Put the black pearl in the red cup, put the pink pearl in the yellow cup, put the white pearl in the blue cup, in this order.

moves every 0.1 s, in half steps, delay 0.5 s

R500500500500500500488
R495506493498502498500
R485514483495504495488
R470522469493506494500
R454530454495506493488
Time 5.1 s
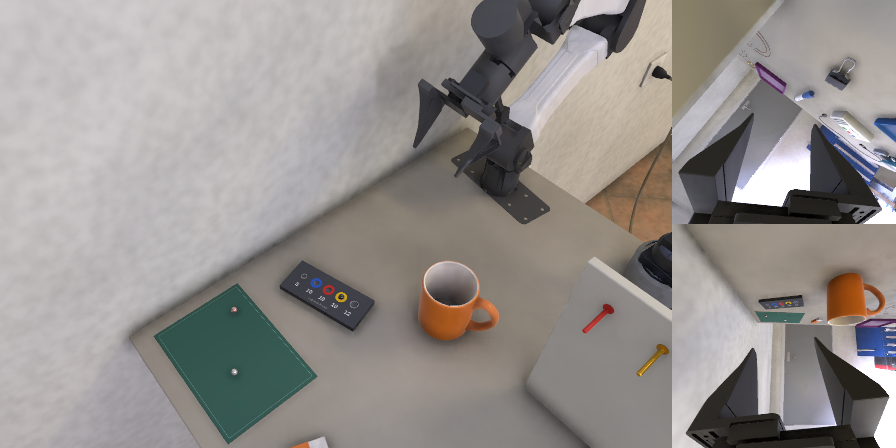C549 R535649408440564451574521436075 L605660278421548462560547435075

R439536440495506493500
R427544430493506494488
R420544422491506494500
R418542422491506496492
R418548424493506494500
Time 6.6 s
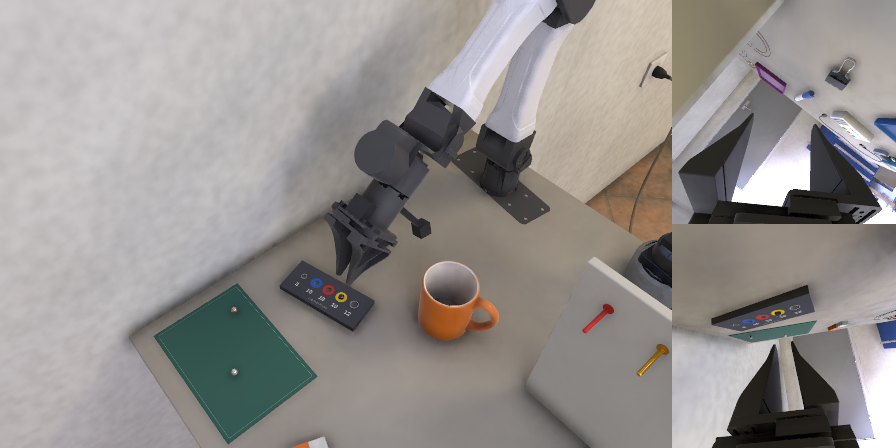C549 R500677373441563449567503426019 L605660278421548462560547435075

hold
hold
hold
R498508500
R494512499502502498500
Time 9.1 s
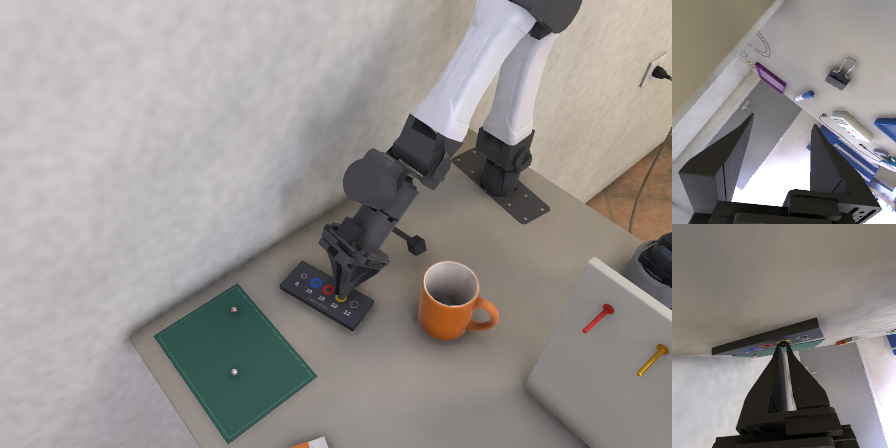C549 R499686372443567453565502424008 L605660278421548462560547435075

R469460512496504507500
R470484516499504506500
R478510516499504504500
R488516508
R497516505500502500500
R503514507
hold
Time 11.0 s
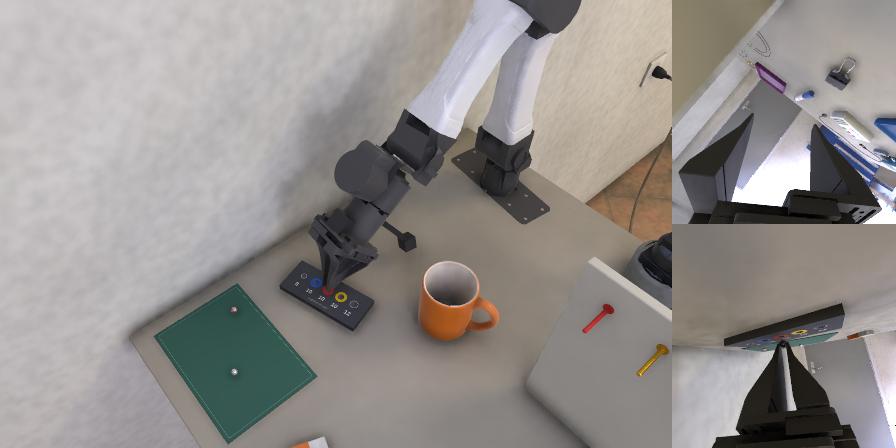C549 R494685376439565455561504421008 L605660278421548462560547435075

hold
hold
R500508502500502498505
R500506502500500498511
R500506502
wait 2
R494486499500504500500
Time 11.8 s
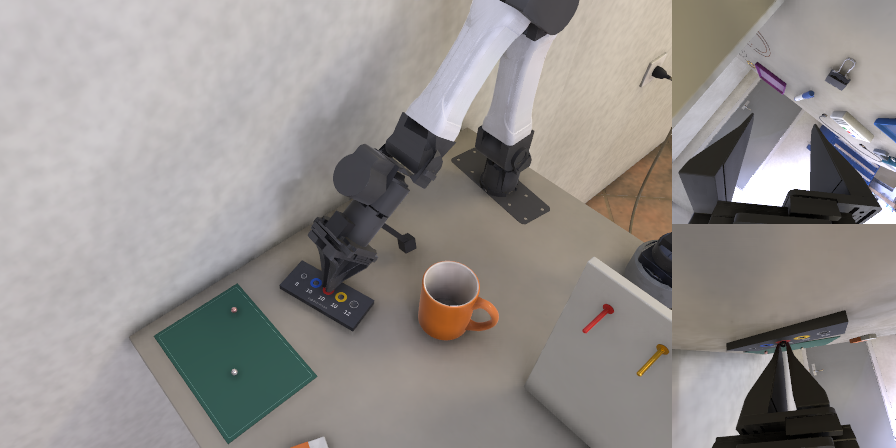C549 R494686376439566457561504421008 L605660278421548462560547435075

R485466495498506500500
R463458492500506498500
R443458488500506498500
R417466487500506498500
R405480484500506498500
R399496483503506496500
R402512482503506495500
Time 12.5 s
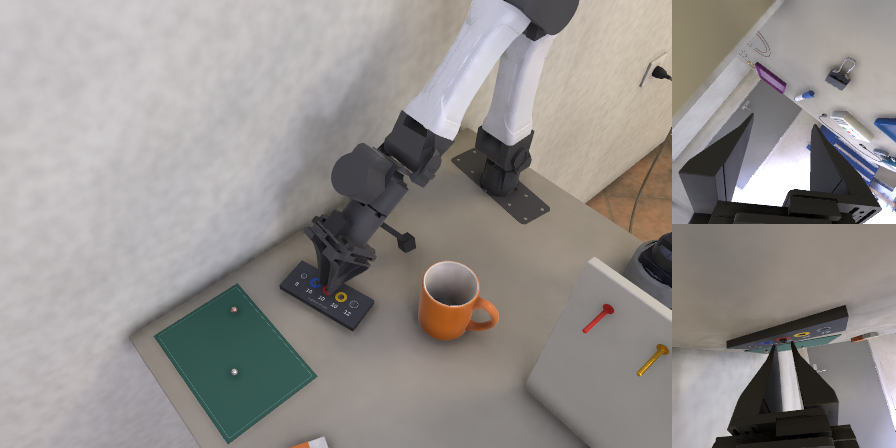C549 R493685376439566457560504420019 L605660278421548462560547435075

R410524483503506495500
R423532486501506496500
R443534490500508498500
R460530494500508500500
R476522497
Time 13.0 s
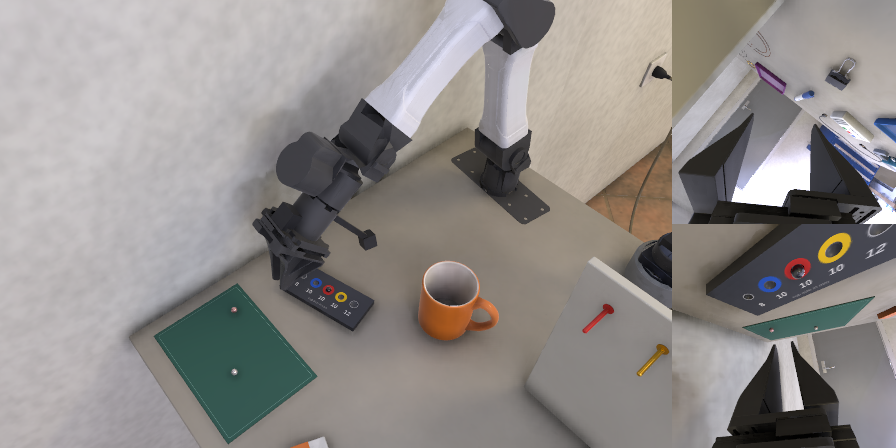C549 R474677372437567461556503417019 L605660278421548462560547435075

R484512499
hold
R490502500
R490502500
hold
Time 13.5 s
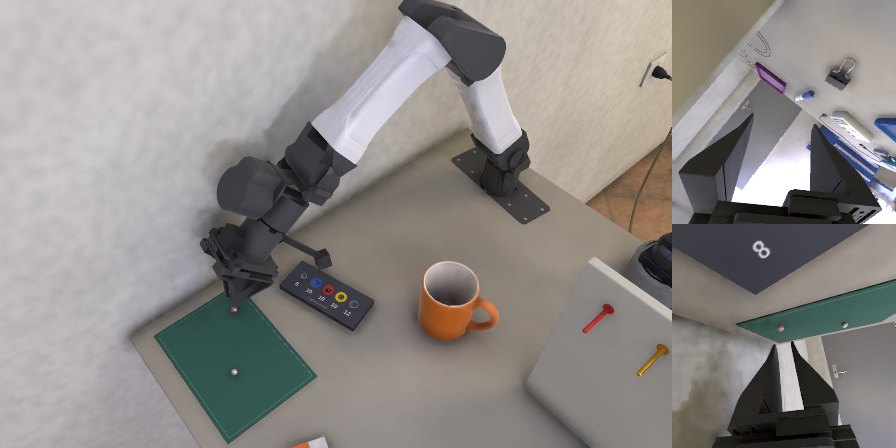C549 R458683368436569465551503414019 L605660278421548462560547435075

R490502500
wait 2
R496514499500502498500
R502524498501500496500
R500522500501500496500
R496514499
R496512497
hold
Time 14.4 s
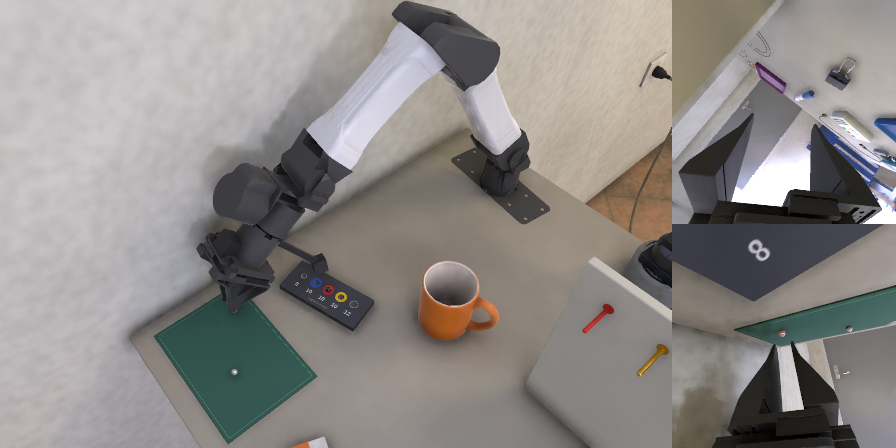C549 R457684368436569465551503414019 L605660278421548462560547435075

hold
hold
hold
hold
hold
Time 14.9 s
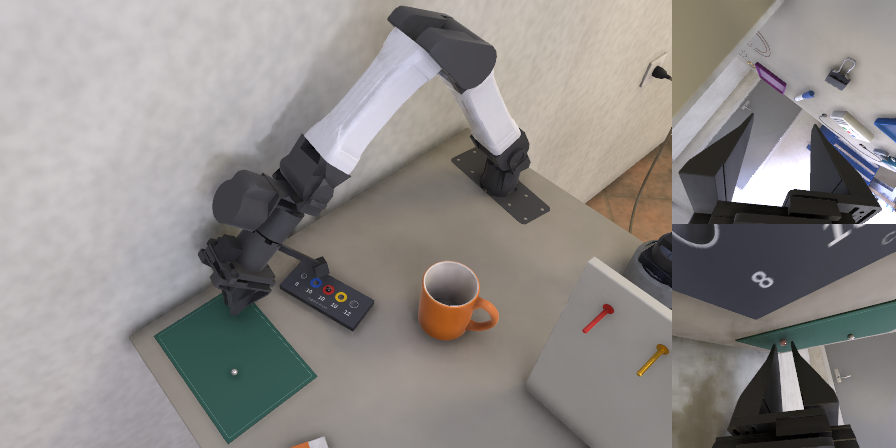C549 R458688368438570465551503414019 L605660278421548462560547435075

R498510500500500498492
R500512500500500498489
hold
hold
R500510500
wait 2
R505490503500498500500
R515470505498494502500
R538452502497490505500
R560440498496488507500
R579442504494490509500
R596454508494492507500
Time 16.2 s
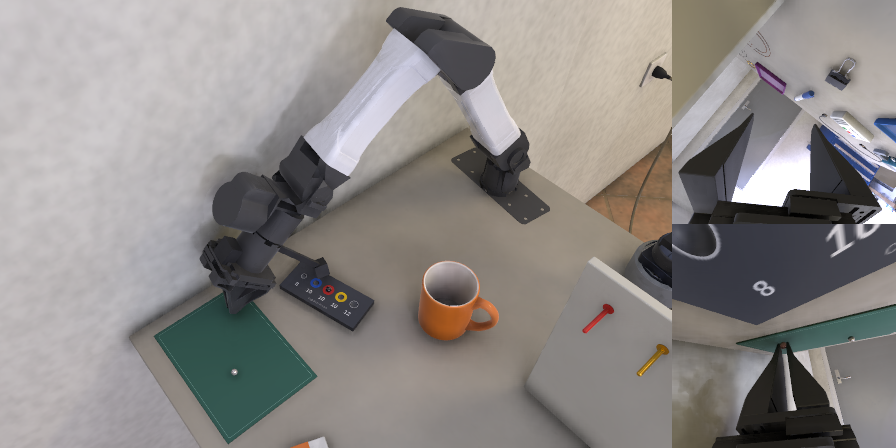C549 R458688368438571466551503414008 L605660278421548462560547435075

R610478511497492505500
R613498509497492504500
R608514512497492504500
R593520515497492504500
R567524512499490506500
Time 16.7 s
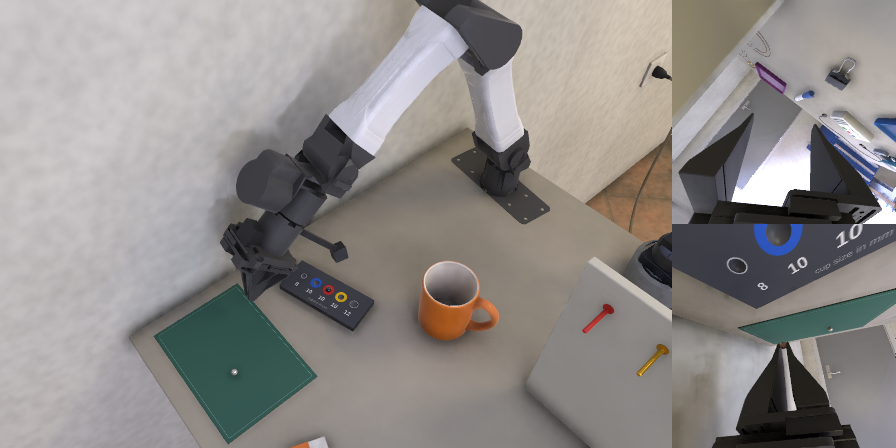C549 R468679369438568460556503417008 L605660278421548462560547435075

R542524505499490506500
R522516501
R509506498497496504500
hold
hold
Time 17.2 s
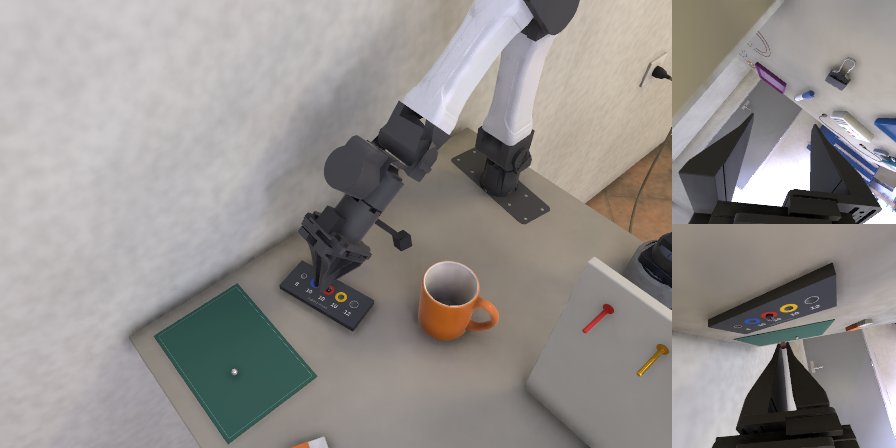C549 R494679371440565455562503422008 L605660278421548462560547435075

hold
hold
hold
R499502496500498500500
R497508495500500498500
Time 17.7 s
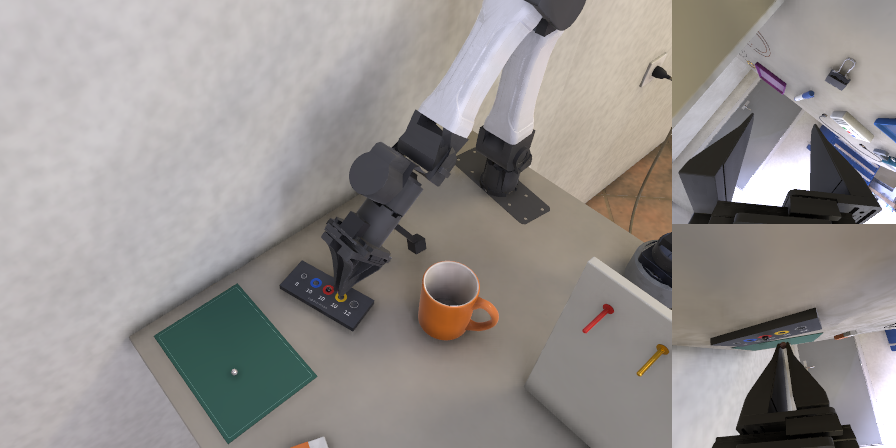C549 R499683372440564451565504424008 L605660278421548462560547435075

R497512495503500496500
R497510493
R497504495
R497500495
R497500495500498500500
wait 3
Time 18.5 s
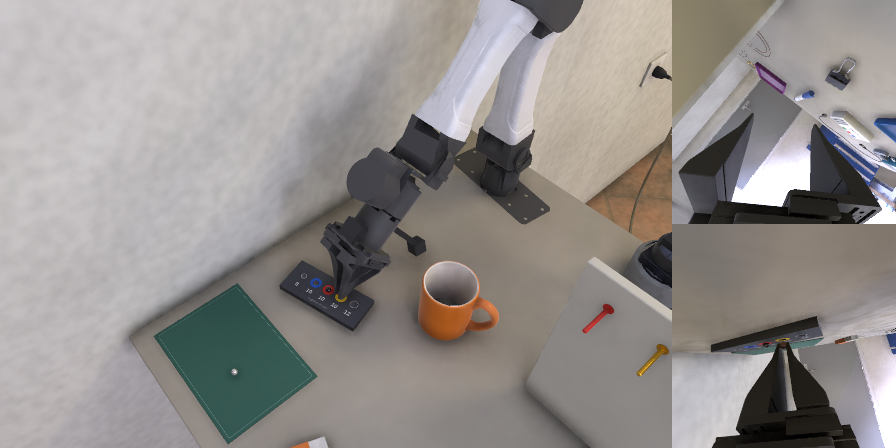C549 R499686372442566452565503424008 L605660278421548462560547435075

hold
R498502498500500500505
R500504500500500498511
hold
R500504500
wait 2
R495486497500502500500
R485470493
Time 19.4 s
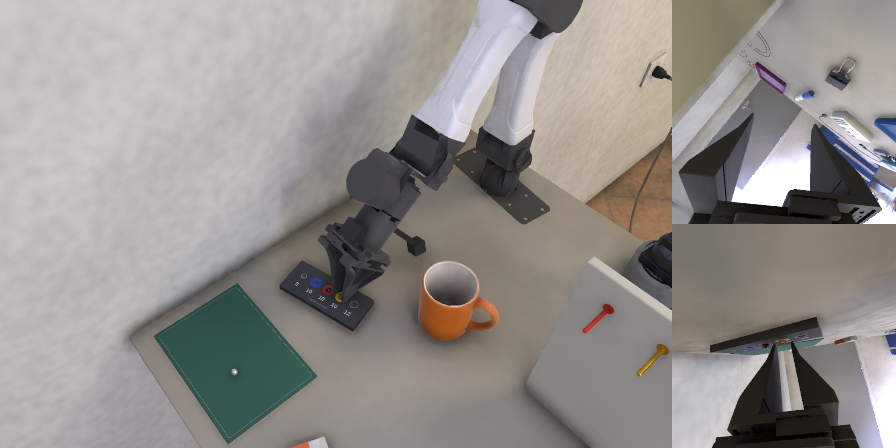C549 R499686372442566452566503425019 L605660278421548462560547435075

R467464481
R452466464500500498500
R433472447
R422480441
R417492438
R417502438503500496500
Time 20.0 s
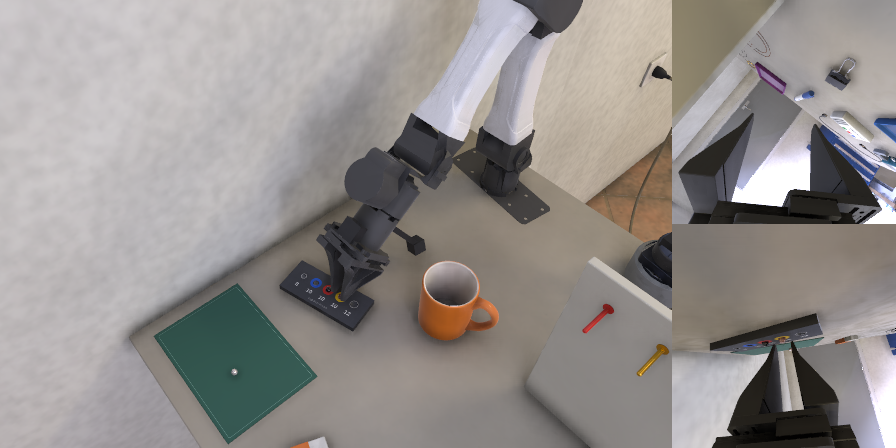C549 R498684372442566453565503424019 L605660278421548462560547435075

R419514436
R423520437
R428528442
R436532452
R456536468
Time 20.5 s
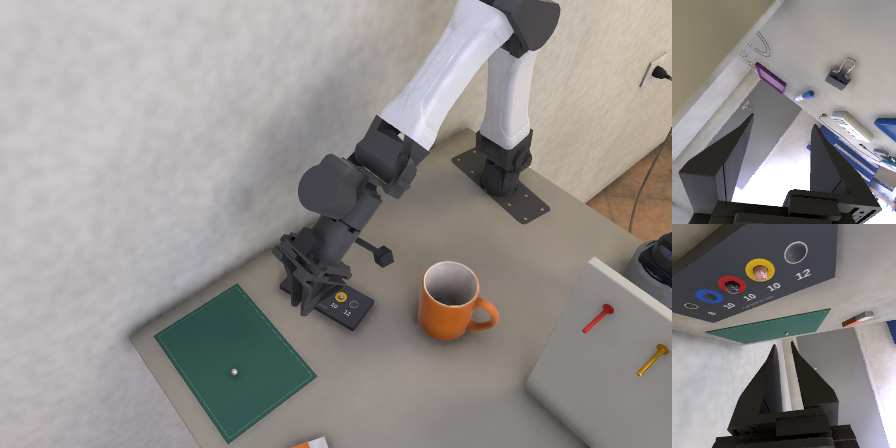C549 R482677359442566453565503424019 L605660278421548462560547435075

R473538484503500496500
R487532495
R492522498503500496500
R496512501
hold
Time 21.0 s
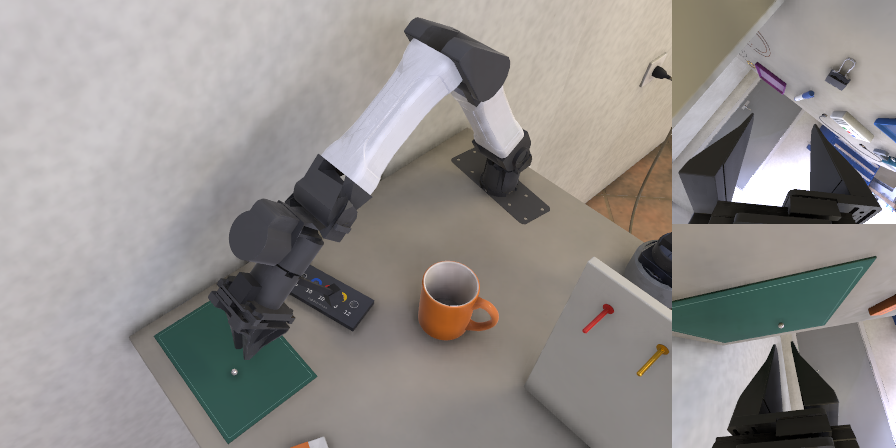C549 R464680344442567453565503424019 L605660278421548462560547435075

hold
hold
hold
R496512499
R496514497
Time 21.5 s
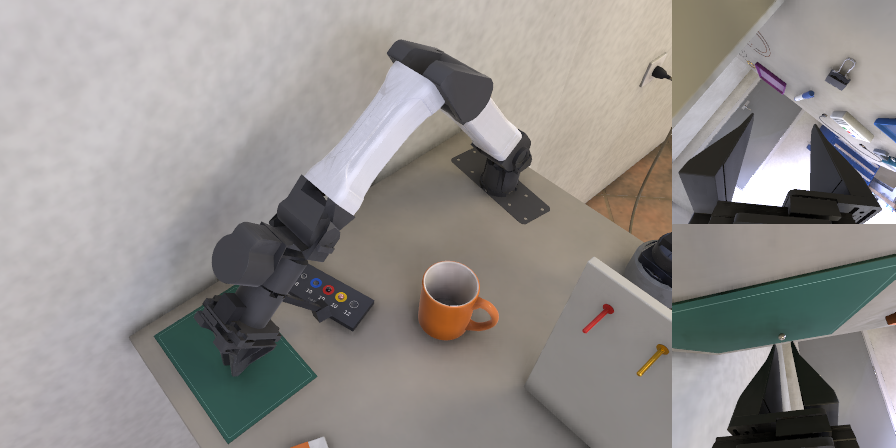C549 R461685342443568454565503424019 L605660278421548462560547435075

R495516497
R494514499500500498500
hold
R495508497
hold
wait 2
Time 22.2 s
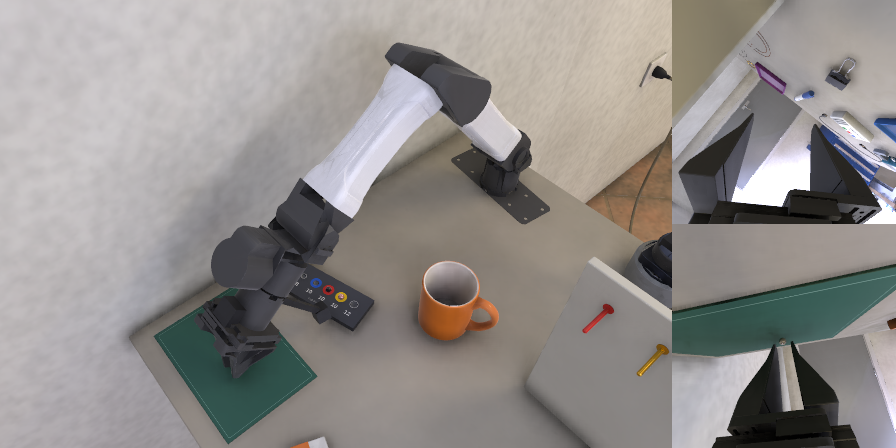C549 R461687342443569455565503424019 L605660278421548462560547435075

hold
hold
R498508500500500498492
R498508500500500498489
R498508502
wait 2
R505490505500502500500
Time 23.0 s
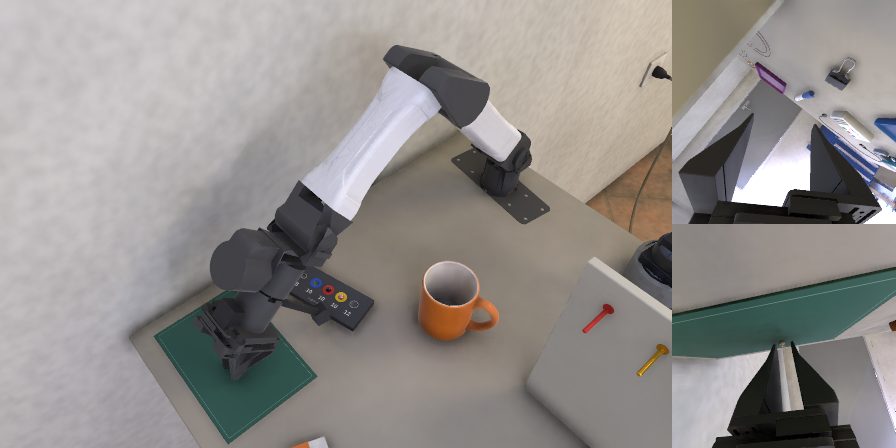C549 R460687341444569454565503424019 L605660278421548462560547435075

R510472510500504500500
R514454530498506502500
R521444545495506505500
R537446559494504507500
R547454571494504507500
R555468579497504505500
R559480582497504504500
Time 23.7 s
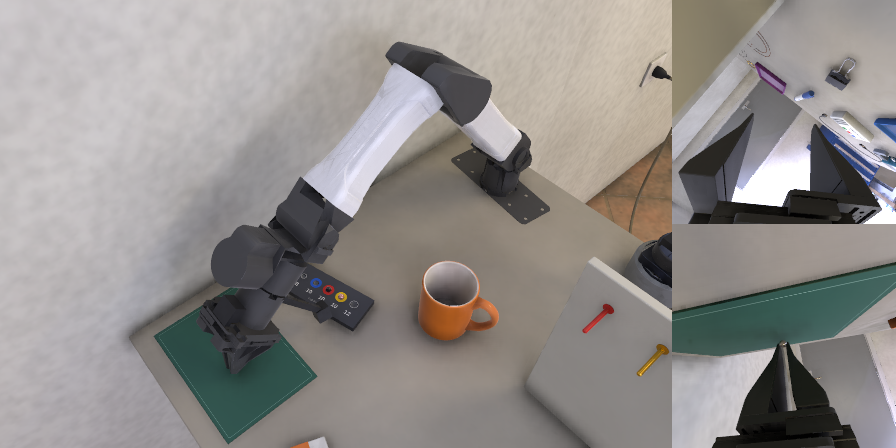C549 R461686343443569456564503423008 L605660278421548462560547435075

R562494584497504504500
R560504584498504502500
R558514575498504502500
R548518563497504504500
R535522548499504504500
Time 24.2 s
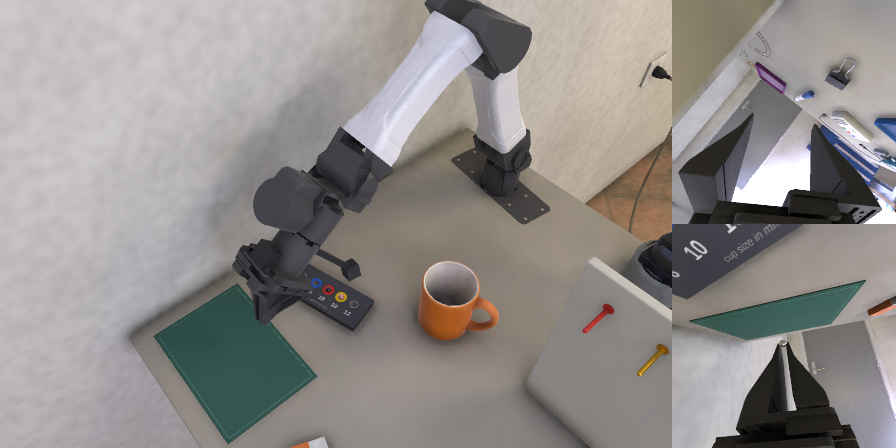C549 R472677358439566456561503421008 L605660278421548462560547435075

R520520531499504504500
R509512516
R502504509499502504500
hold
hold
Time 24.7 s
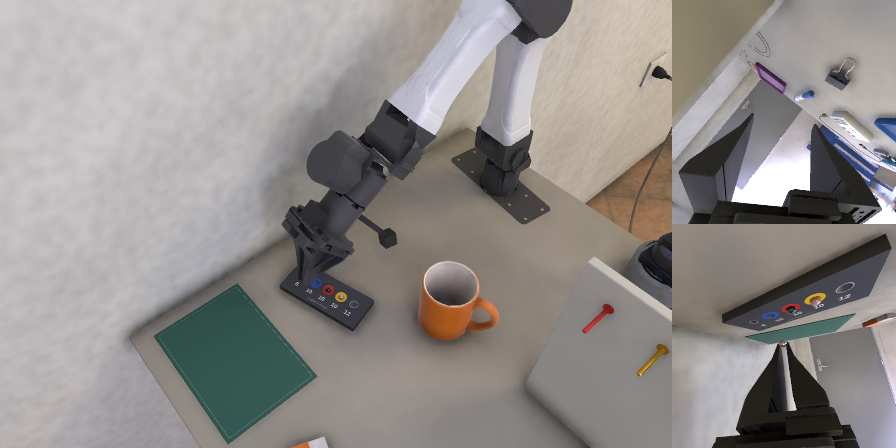C549 R486680376436565458557503418008 L605660278421548462560547435075

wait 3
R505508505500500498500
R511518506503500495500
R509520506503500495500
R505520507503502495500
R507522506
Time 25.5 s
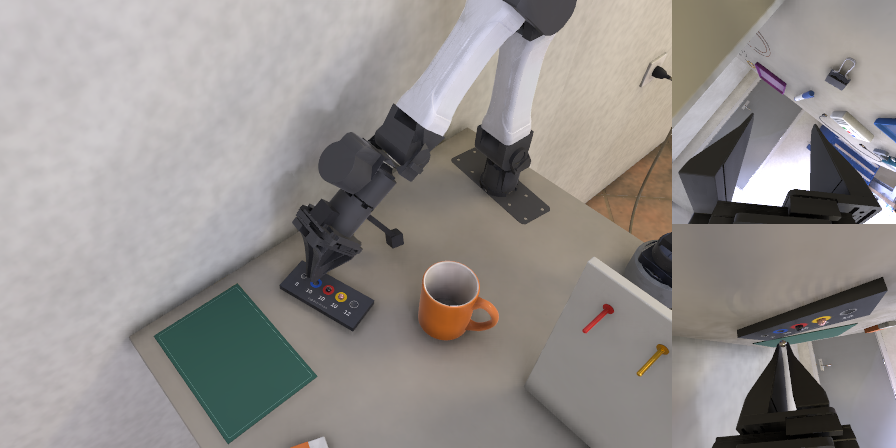C549 R488683379435564458556503418008 L605660278421548462560547435075

R505518505503500496500
hold
R503510505
hold
hold
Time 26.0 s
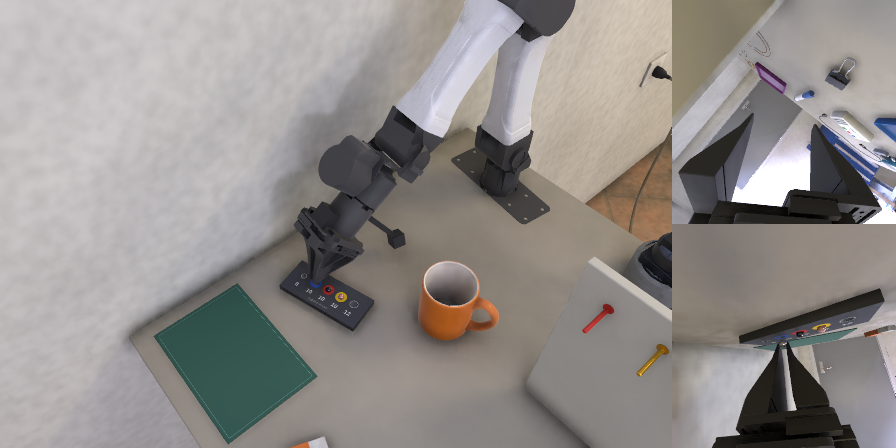C549 R489685379437566459557503418008 L605660278421548462560547435075

hold
R502508502500500498505
R502506500500500498511
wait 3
R498484500500500500500
R498462500498500502511
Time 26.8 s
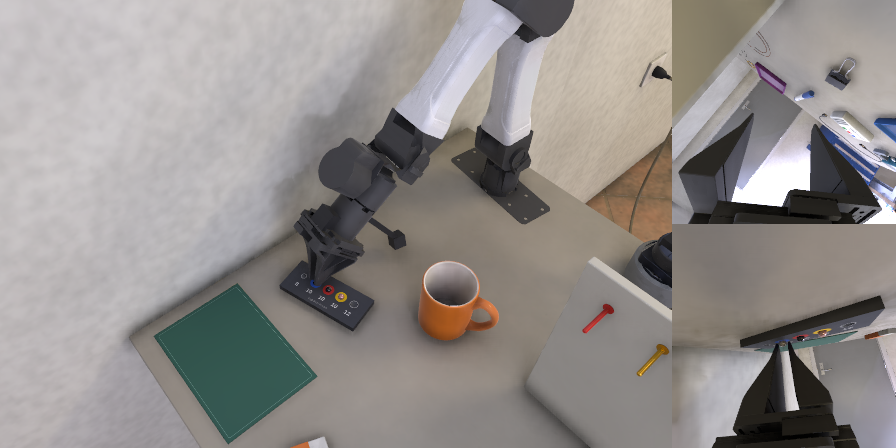C549 R489686379437566459557503418012 L605660278421548462560547435075

R505438503
R513422507497500504515
R522420513497500504500
R529430518
R525450517
R516466513
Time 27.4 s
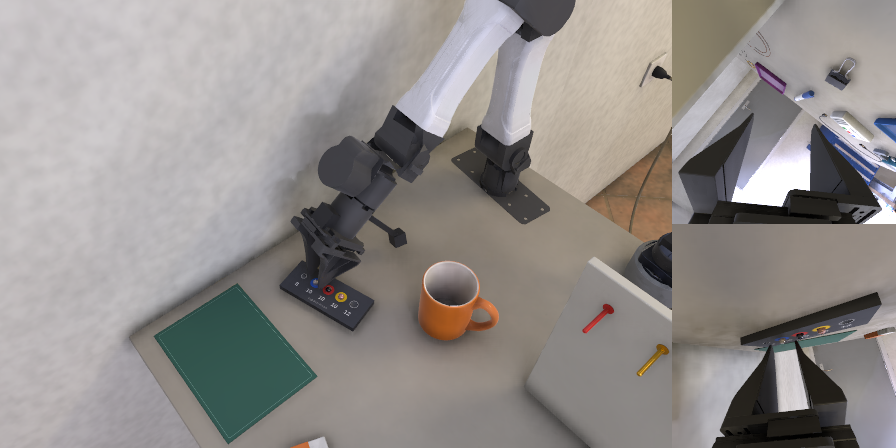C549 R489684380438567459557503418030 L605660278421548462560547435075

R507480506
R504484501
hold
hold
hold
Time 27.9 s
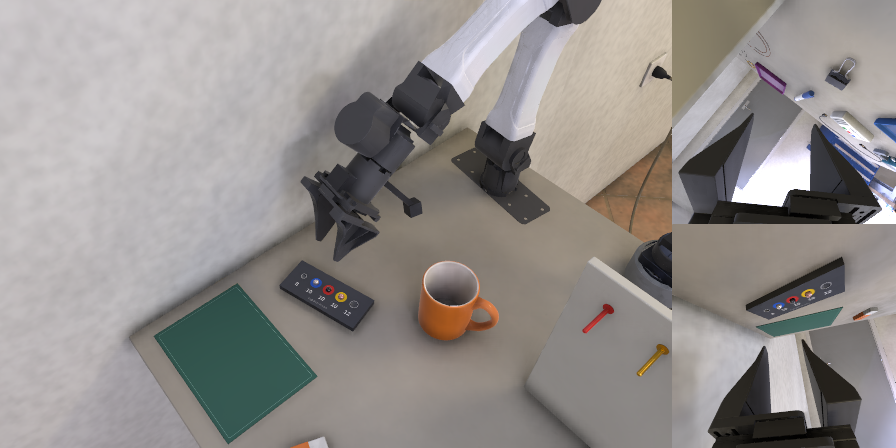C549 R495670383437566459557503418045 L605660278421548462560547435075

hold
hold
hold
hold
hold
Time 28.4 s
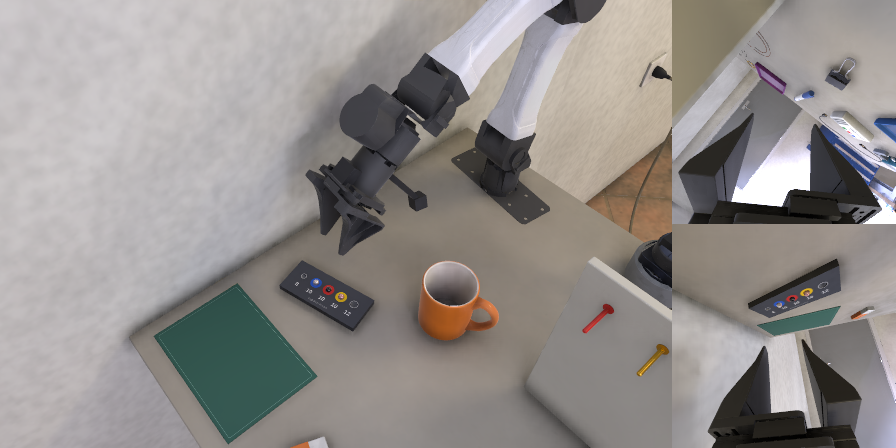C549 R497668384437566459557503418045 L605660278421548462560547435075

hold
hold
hold
hold
hold
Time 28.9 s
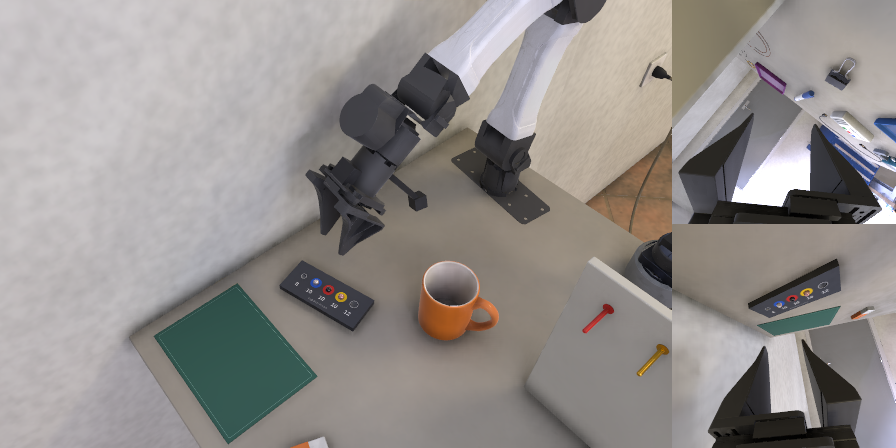C549 R497668384437566459557503418045 L605660278421548462560547435075

done
